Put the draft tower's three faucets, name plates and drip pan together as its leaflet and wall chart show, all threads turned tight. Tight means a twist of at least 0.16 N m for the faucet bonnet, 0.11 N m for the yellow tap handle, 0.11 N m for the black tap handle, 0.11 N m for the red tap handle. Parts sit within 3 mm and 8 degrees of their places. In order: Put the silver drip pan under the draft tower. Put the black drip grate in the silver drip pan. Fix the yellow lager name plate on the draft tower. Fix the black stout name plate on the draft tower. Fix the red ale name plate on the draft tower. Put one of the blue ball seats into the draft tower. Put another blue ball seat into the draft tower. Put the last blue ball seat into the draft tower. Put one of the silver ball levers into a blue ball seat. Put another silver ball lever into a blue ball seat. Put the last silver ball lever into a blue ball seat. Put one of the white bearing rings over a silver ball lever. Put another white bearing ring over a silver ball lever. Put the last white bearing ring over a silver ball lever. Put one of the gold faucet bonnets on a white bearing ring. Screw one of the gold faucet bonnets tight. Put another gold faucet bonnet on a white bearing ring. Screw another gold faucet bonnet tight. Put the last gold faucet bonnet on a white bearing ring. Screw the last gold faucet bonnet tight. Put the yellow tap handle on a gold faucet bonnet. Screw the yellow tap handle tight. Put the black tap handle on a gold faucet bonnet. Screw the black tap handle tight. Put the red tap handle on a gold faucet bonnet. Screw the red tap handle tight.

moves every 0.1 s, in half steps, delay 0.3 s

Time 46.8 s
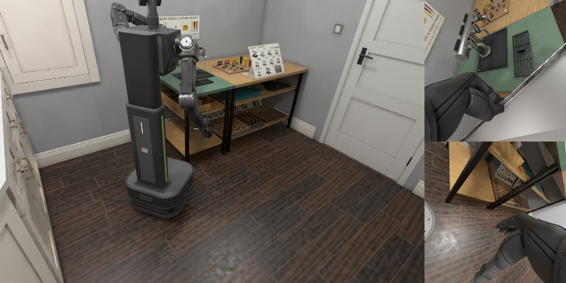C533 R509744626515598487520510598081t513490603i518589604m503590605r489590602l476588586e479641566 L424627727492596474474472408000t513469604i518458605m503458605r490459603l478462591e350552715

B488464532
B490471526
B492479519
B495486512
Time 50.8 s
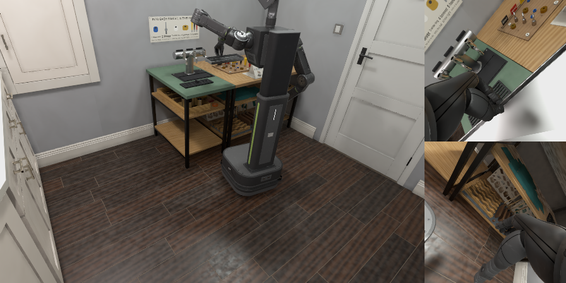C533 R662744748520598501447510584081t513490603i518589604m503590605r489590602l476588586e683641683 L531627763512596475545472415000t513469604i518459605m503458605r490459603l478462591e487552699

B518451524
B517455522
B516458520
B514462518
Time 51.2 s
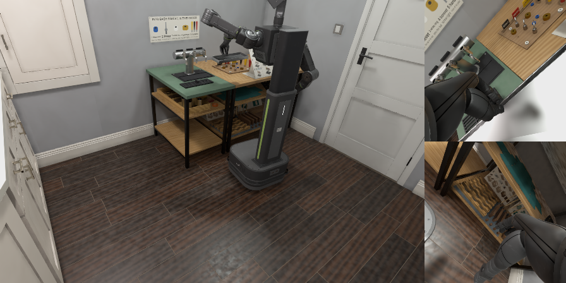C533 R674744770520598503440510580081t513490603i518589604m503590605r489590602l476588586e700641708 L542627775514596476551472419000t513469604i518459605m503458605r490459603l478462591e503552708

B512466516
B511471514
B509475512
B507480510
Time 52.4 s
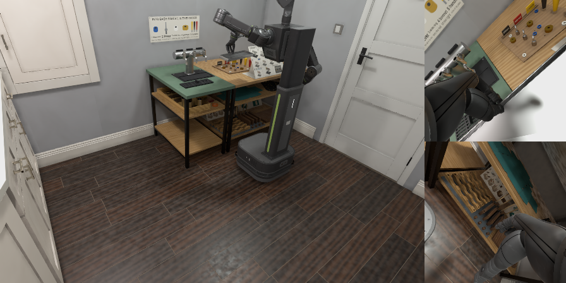C533 R686744800519598505433510573081t513490603i518589604m503590605r489590602l476588586e720641743 L555627791517596477559472424000t513469604i518459605m503458605r490459603l478462591e524552721

hold
hold
hold
L493516511
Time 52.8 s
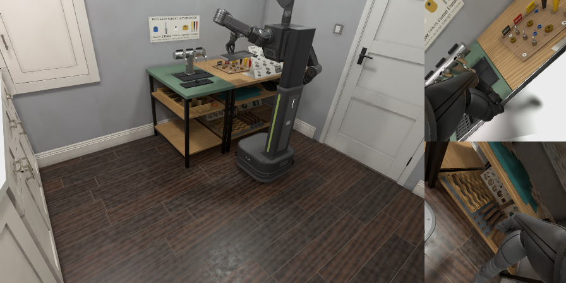C533 R686744800519598505433510573081t513490603i518589604m503590605r489590602l476588586e720641743 L554627791517596477559472424000t513469604i518459605m503458605r490459603l478462591e524552721

L488536526498502498500
L485550534
L485550534
L486548532500502498500
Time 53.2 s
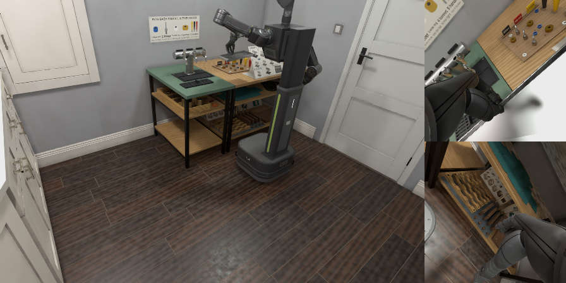C533 R686744799519598505433510573081t513490603i518589604m503590605r490590602l476588586e720641743 L553630793517596477559472424000t513469604i518459605m503458605r490459603l478462591e524554723

L486548530
L484548531
L484550533
L485550534
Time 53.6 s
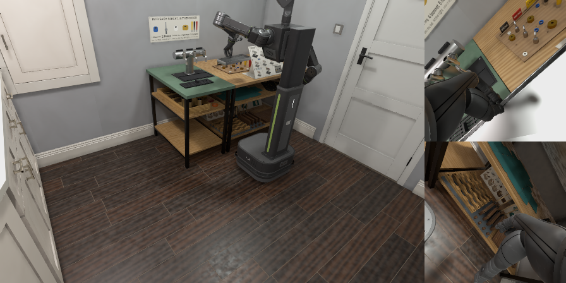C533 R686744800519598505433510573081t513490603i518589604m503590605r489590602l476588586e720641743 L551639799517596476558471424000t513469604i518459605m503458605r490459603l478462591e524559729

L485552534500502498500e502546530
L484552533e502548526
L484552533
L484552533500502498500
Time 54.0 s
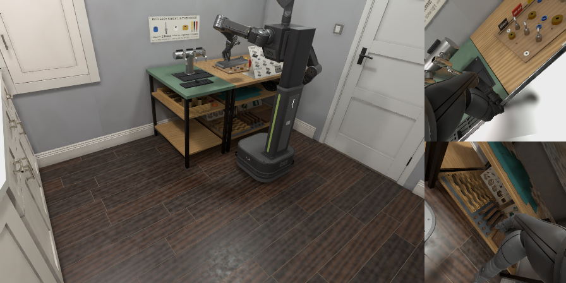C533 R686744800519598505433510573081t513490603i518589604m503590605r489590602l476588586e720641743 L548646804517596476557470424000t513469604i518459605m503458605r490459603l478462591e525563734

L484550533
L484548533
L484548533500502498500
L486548530
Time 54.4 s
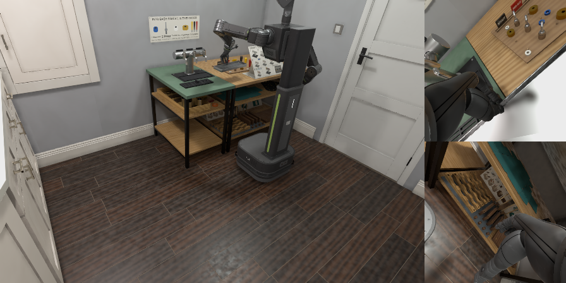C533 R686744799519598505433510573081t513490603i518589604m503590605r490590602l476588586e720641743 L545656809518595475556469423000t513469604i518459605m503458605r490459603l478462591e525571739

L486546530
L488542528500502500500
L488540526500502498500e518530528
L489538524e518530524
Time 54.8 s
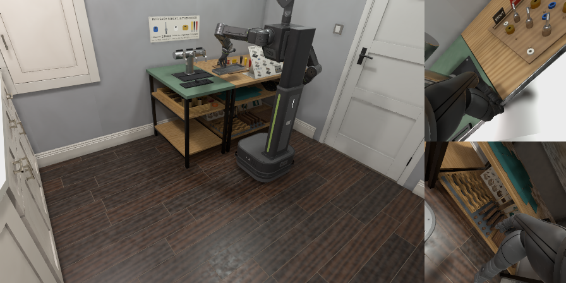C533 R686744800519598505433510573081t513490603i518589604m503590605r489590602l476588586e720641743 L542665815519595475555469423000t512469604i518459605m503458605r490459603l478462591e527578744

L489536522500502498500e518530524
L489540524e522534527
L487544524498504498500
L489540522
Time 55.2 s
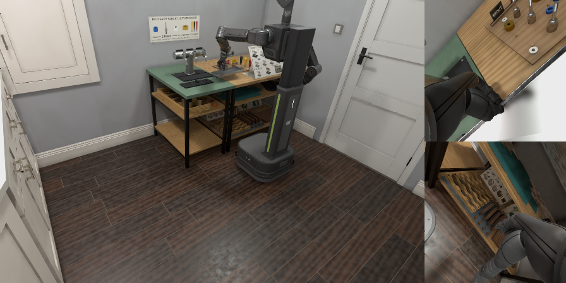C533 R686744800519598505433510573081t513490603i518589604m503590605r490590602l476588586e720641743 L540672820519595474554468422000t512469604i518459605m503458605r490459603l478462591e530583748

L494534515500504498500
L497520508500502498500t502471485i497523486
hold
hold
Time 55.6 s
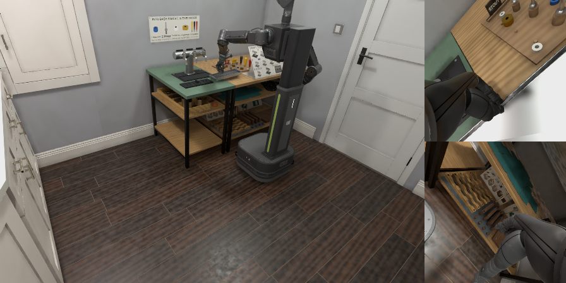C533 R686744800519598505433510573081t513490603i518589604m503590605r489590602l476588586e720641743 L538680824520594473552467422000t512469604i518459605m503458605r490459603l478462591e534590753

hold
hold
L500500498498500502500
L500506498497498505500
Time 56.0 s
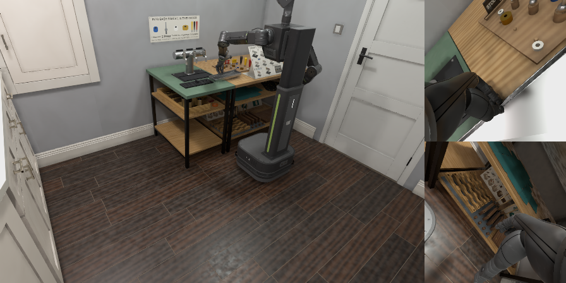C533 R686744800519598505433510573081t513490603i518589604m503590605r489590602l476588586e720641743 L537682825520594473551467421000t512470604i518459605m503458604r490459603l478462591e536592754

L500510498495498505500
L500510498495498505500
L500510498
L500508498
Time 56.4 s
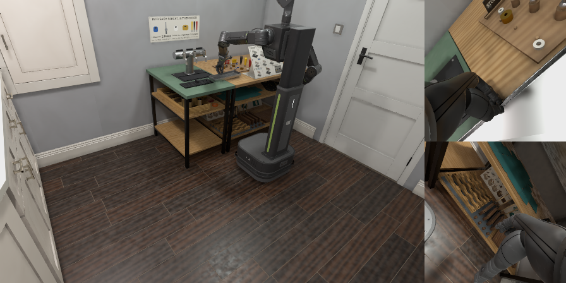C533 R686744800519598505433510573081t513490603i518589604m503590605r489590602l476588586e720641743 L537683825519594473552467422000t512470604i518459605m503458604r490459603l478462591e536593754

hold
L502500498
hold
hold
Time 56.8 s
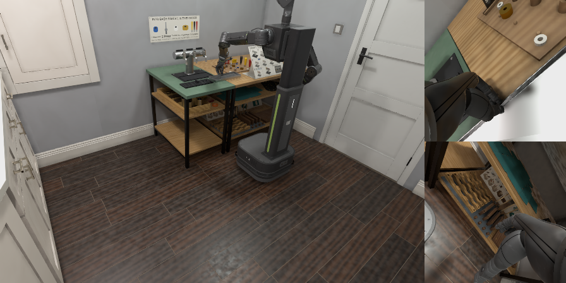C533 R686744800519598505433510573081t513490603i518589604m503590605r489590602l476588586e720641743 L537685825517594471554466422000t512470604i518459605m503458604r490459603l478462591e538594756

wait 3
L501496496
hold
hold
Lt503470485m500503499r500504498
hold
hold
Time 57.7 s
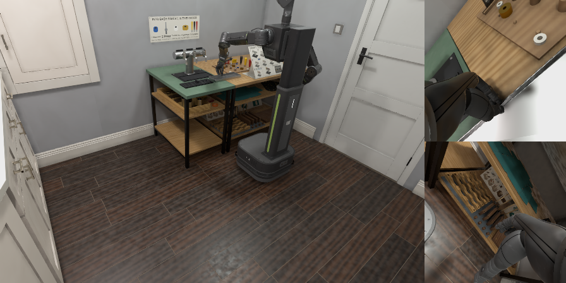C533 R686744800519598505433510573081t513490603i518589604m503590605r489590602l476588586e720641743 L537685824517594471554467422000t512470604i518459605m503458604r490459603l478462591e538594756

L502498498500500502500t501484494i499512494m500501499r501502499
Lt500499500i500499500m501500500r501500500
L502498498500500500500t500501500m500499500r500499500l500499500
Lt500501500i501499500m500498500r500498500l500498500
Lt500501500i501499500m500497500r500497500l500497500
